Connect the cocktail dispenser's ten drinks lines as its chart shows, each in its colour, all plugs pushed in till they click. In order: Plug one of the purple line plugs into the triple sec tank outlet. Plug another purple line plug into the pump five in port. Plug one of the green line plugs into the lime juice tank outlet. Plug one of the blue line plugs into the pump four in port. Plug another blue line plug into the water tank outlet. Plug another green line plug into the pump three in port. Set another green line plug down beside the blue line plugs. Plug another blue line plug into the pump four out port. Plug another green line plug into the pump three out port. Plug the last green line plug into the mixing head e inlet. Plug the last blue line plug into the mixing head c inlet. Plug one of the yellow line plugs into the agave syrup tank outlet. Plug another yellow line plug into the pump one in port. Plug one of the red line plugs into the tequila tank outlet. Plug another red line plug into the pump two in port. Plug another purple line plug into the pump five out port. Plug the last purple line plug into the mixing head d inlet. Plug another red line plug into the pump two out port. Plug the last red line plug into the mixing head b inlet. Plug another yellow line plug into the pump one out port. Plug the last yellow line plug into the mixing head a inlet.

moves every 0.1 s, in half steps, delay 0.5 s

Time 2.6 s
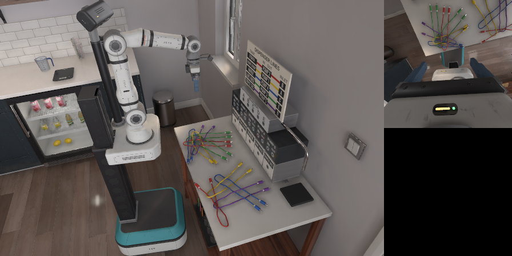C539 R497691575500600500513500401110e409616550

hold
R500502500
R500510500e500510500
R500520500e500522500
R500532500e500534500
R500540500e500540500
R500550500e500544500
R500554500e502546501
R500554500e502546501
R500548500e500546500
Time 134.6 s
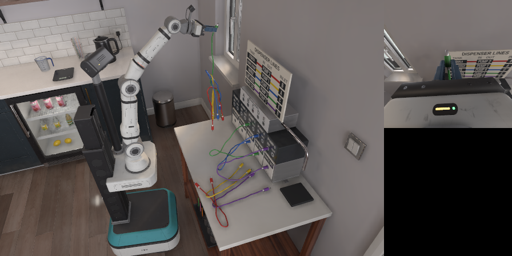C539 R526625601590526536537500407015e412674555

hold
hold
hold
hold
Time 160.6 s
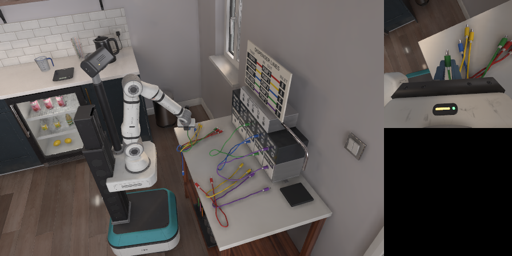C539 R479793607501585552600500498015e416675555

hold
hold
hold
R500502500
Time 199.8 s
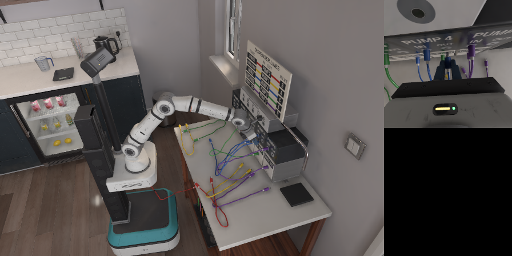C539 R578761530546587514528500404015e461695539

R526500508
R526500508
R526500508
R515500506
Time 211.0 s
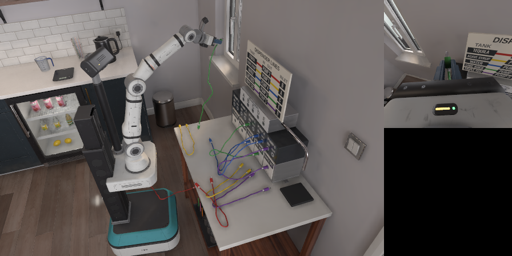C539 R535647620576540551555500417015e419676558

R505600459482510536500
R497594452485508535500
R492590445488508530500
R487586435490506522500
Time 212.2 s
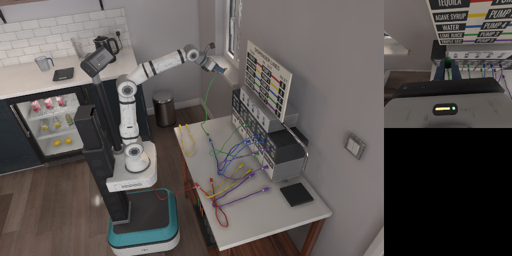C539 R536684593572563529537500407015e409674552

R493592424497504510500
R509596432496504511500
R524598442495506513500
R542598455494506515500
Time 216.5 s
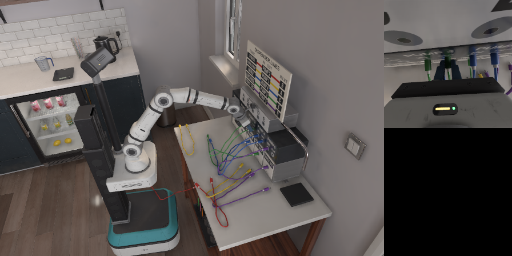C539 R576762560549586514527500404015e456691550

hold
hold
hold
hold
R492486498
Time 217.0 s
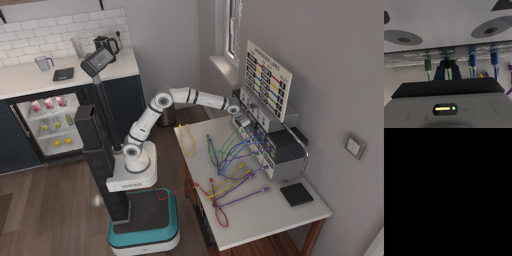C539 R576762560550585515527500404015e456691550

R478458494
R455448502500490500500
R429464519499472502500
R409496538499454502500
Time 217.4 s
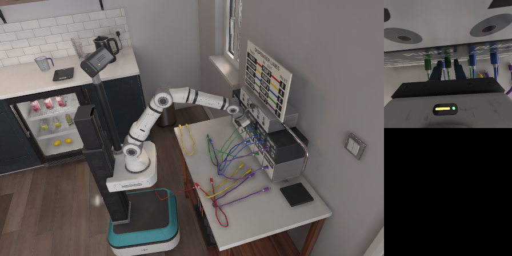C539 R576761559550585515527500404029e455691550

R401520552499442502500
R398542557499438502500
R402558559499438502500
R406570555499440502500
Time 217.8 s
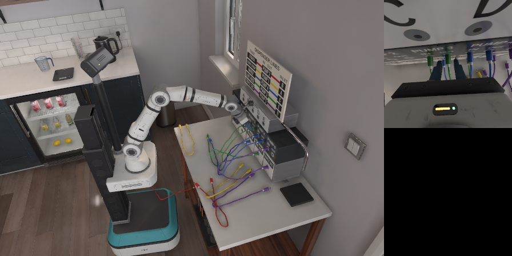C539 R571755559550585516529500404029e450687550

R408576551499442502500
R411582550499444502500
R410580548499446502500
R414578545499446502500
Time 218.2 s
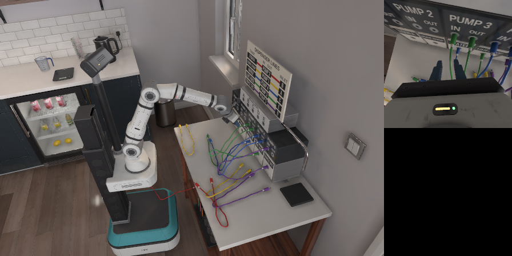C539 R553758568541586531561500421029e439682550

R418574543500448500500
R428566537500454500500
R442552529499464502500
R461534519499476502500
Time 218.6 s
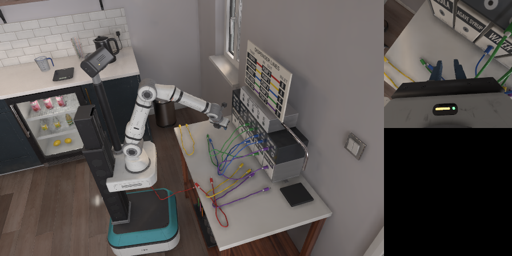C539 R535772579526586544587499451029e436680551

R481516510
R492504502
hold
R500500500500498500500
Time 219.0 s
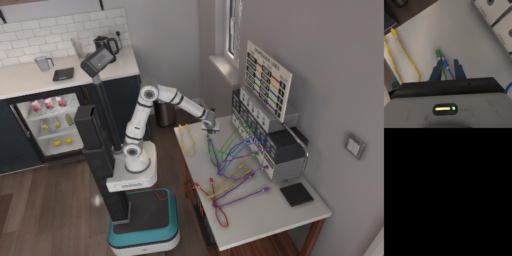C539 R518787588509586549599499484029e438681553

hold
hold
hold
R499522518504498500500
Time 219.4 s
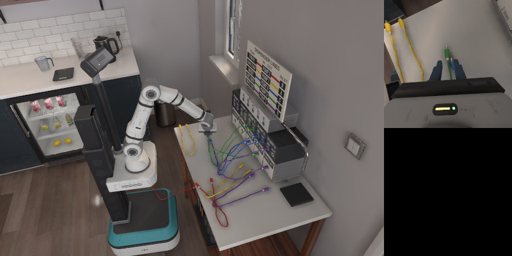C539 R513792591503587550600499494029e440682554

R501546535508498502500
R499558541
R499552534502498501500
R498540527
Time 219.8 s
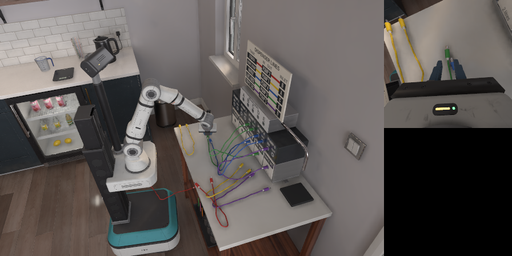C539 R513792591503587550600499495029e440682554

R501532519
R501518510
hold
hold
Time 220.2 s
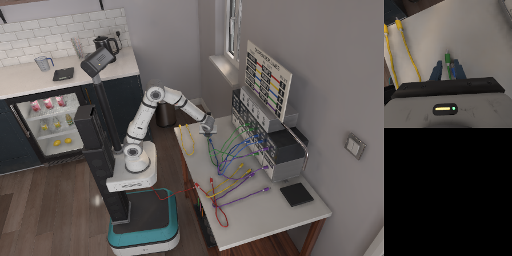C539 R513799596501585553600501496029e446685556

hold
R500500500500500500472
hold
hold
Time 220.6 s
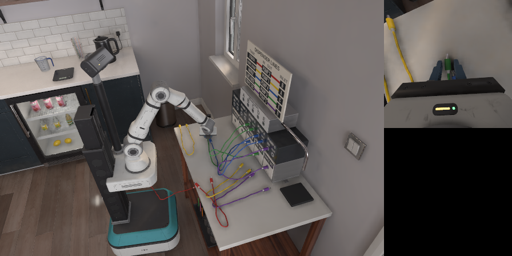C539 R513806600501585553600500497029e450688559

hold
hold
hold
R498484492
R498456476500502500500
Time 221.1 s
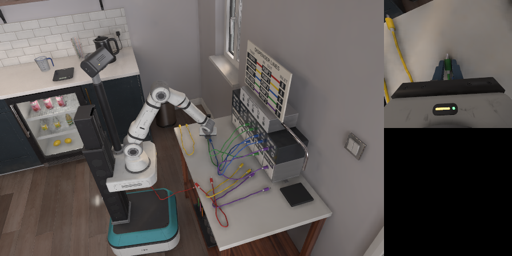C539 R513806600501585553600500497016e450688559

R489428459500504500500
R475414451500510500500
R456412452498516499500
R442414453498522499500
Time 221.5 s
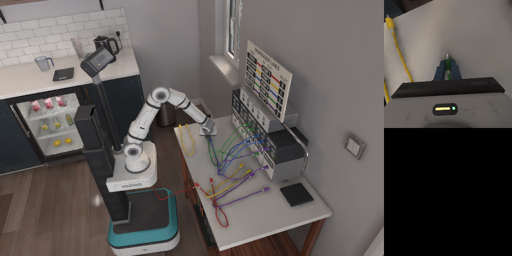C539 R513806600501585553600500497015e450688559

R436416454497524501500
R437418452497526501500
R448416449497528501500
R464412442499534502500
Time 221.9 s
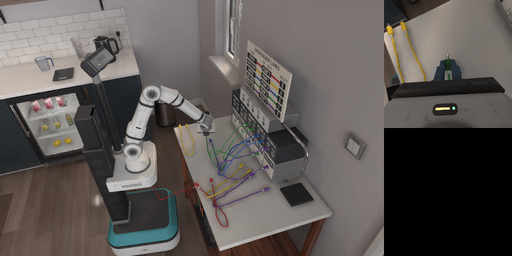C539 R510792592504585553600500492015e440682554

R493414436499538502500
R527420433499540502500
R561430434499538502500
R584444438499536502500
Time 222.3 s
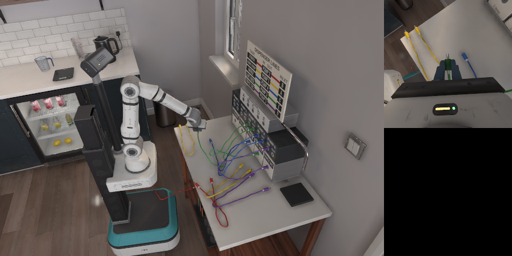C539 R498775583513586550597499475015e415674550

R596454445500534500500
R601460449498532499500
R604464451499530497500
R605466450499530497500
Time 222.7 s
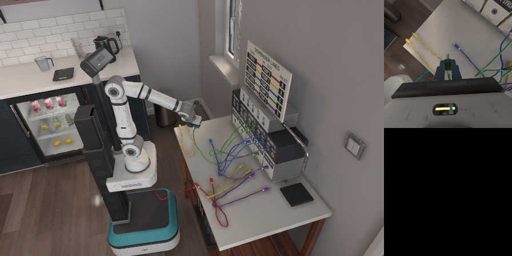C539 R498758570525586545587500451015e397673549

R603466449501530498500
R602464450500530500500
R602464450500532500500
R602464450499532497500
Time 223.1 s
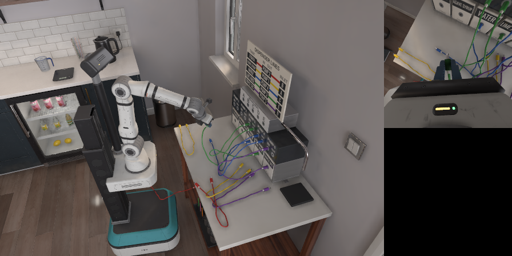C539 R516749559534586537574500433015e406673548

R601464449499530497500
R601464449499530497500
R602466450501530498500
R601468452501528498500
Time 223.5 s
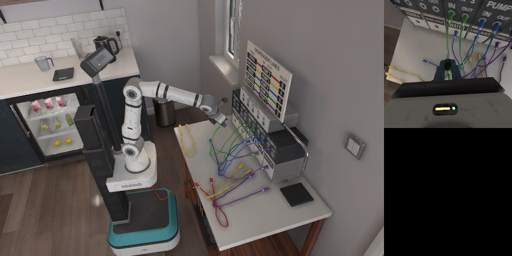C539 R537742549541586530559501419015e421676546

R593480466499522497500
R578496485498514499500
R553506500
R528506504
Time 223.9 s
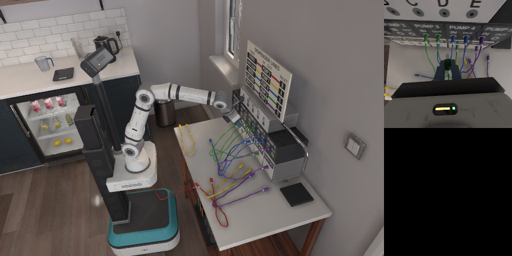C539 R557735538547586521540500408015e436681543

R508502502501502498500
hold
hold
hold
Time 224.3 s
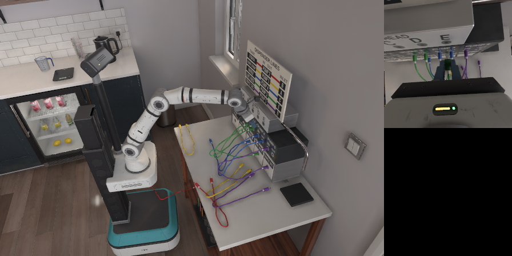C539 R575732532549586514528500404015e453689540

hold
hold
hold
hold
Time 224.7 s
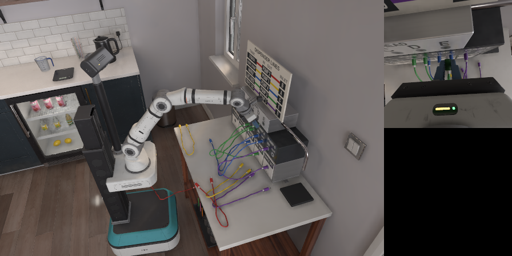C539 R577733533550586514527500404015e456692540

hold
hold
R509498505
R515496511
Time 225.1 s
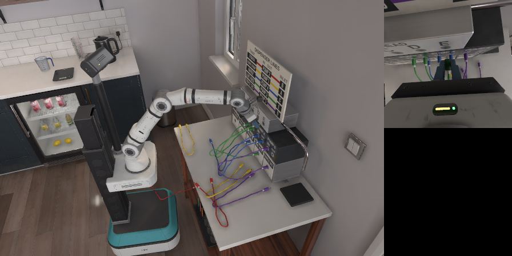C539 R577733533550586514527500404015e456692540

R519498511
R515502506
R514506504
R514504504
R518500506
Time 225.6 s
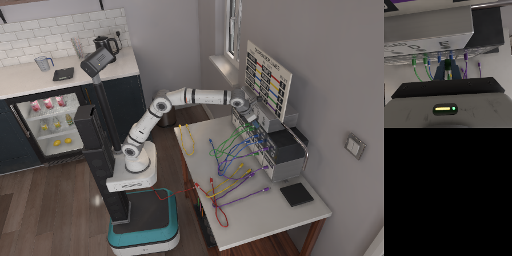C539 R577733533550586514527500404015e457692540

R524502507
R527500509
R526500508
R524500507
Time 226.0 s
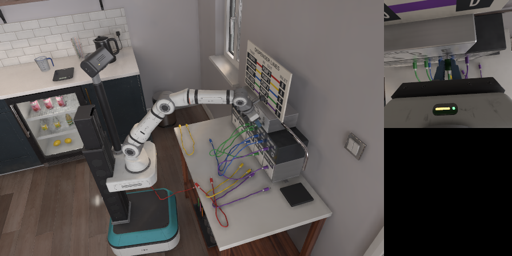C539 R581733535550586514527500404015e460695541

R518500506500500496500
R510500503
R500500500
R497500501
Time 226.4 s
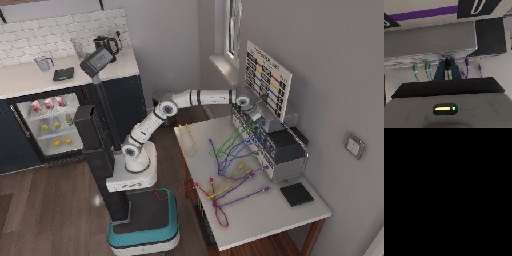C539 R583733535548586514527500404015e464698540

hold
hold
hold
hold
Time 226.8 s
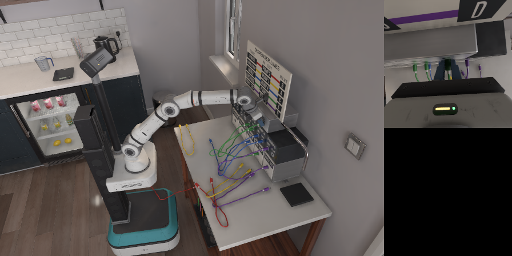C539 R584733536548587514527500404015e465699541

R499500502500500500514
hold
hold
hold
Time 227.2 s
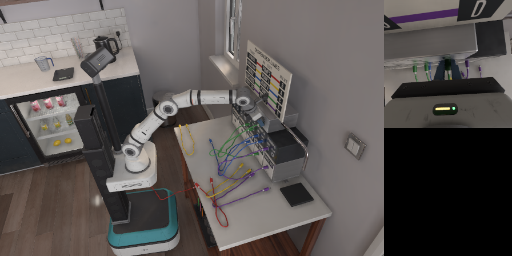C539 R584733536550586514527500404015e463697541

R491484495
R477456491
R455448497500486500500
R432472514500464500500
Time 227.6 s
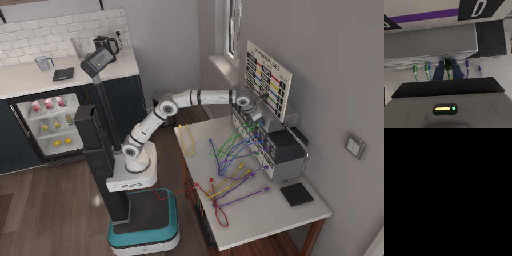C539 R584733536550585514527500404023e463697541

R420512528499446502500
R415536536501436503500
R415548539501432503500
R415554539501430503500
